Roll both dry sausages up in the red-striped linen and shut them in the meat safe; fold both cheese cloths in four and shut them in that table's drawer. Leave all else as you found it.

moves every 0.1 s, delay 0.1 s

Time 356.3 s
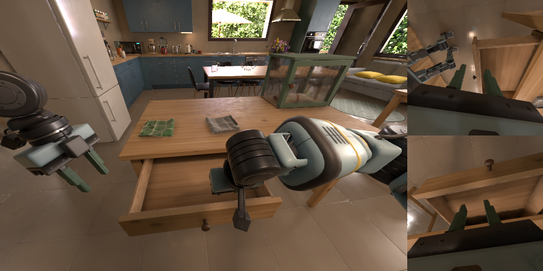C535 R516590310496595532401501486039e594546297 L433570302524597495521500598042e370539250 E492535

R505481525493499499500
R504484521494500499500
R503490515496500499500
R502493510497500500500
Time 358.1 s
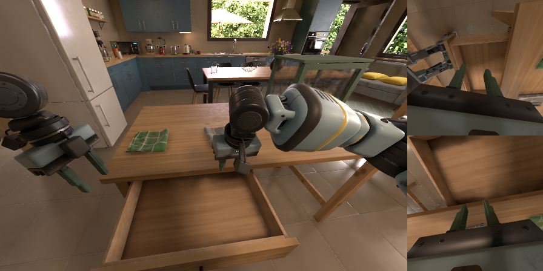C535 R518581322497598521401500485035e594541293 L433571302524597495521500598042e370539246 E492535

B543490499
B532493499
B518496500
hold
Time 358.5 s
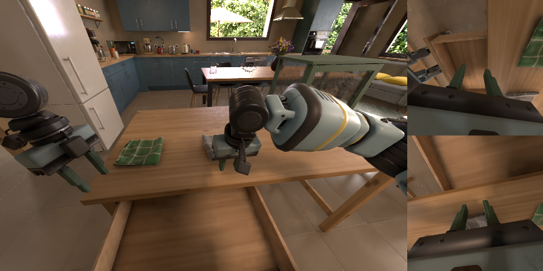C535 R518581322497598520401500485035e594541295 L433571301524597495521500598042e370539248 E492535

hold
hold
hold
hold
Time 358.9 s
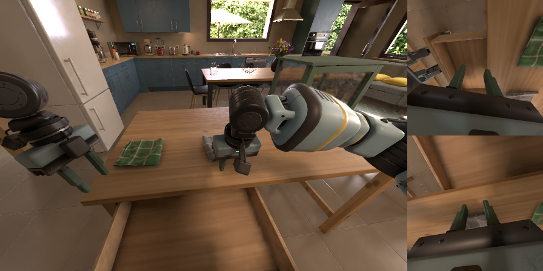C535 R518581322497598521401500485035e595541297 L433570302524597495521500598042e370539250 E492535

hold
hold
E501502
E508516
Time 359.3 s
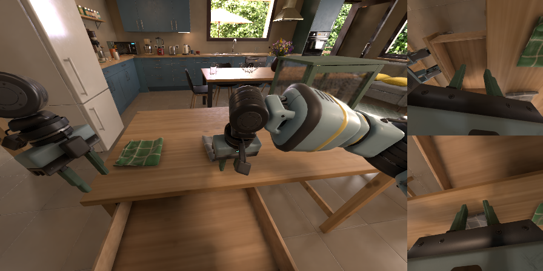C535 R518581322497598521401500485035e595541297 L433570302524597495521500598042e370539250 E492535

E519540
E529561
E531566
E523548
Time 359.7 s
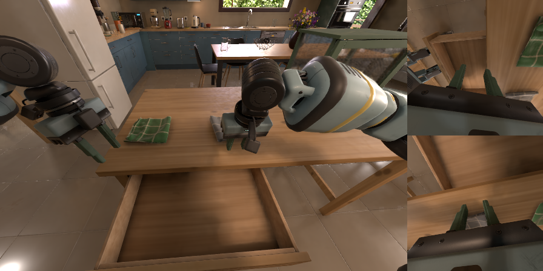C545 R526577322499598521400500493035e600537290 L439567308523597493529500596042e373536262 E497545

hold
hold
hold
hold
